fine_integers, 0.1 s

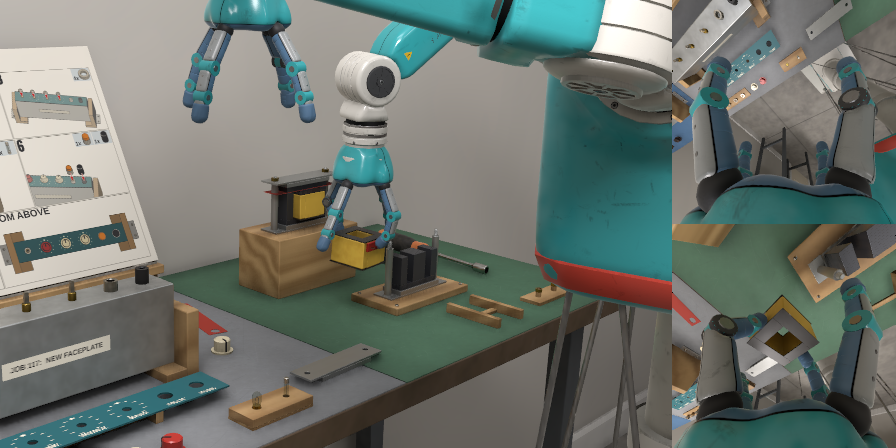R 490 -156 973, 1 0 -100, -100 8 -1, 53, tips 0 -33 123, 76 0 122, 0 33 123, -85 0 118. L 437 174 1189, 0 0 -100, 0 -100 0, 126, tips 0 73 123, 73 0 123, 0 -73 123, -73 0 123. Base. Camera -156 960 1324, 51 -82 -25, -85 -53 3
49000,-15616,97279,-21299,23013,-126,5268,0,-3279,12273,7583,0,12151,0,3329,12279,-8479,0,11769,43691,17407,118936,31412,9,-28,12610,0,7273,12311,7281,0,12308,0,-7281,12308,-7281,0,12308,0,0,0

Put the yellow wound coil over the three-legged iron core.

48461,-20177,99649,-20817,23520,-6,3772,0,-1523,11668,7593,0,12143,0,895,11410,-8543,0,11733,43663,17401,118947,31419,15,-5,12610,0,7274,12311,7281,0,12307,0,-7281,12308,-7281,0,12308,6,-1,0
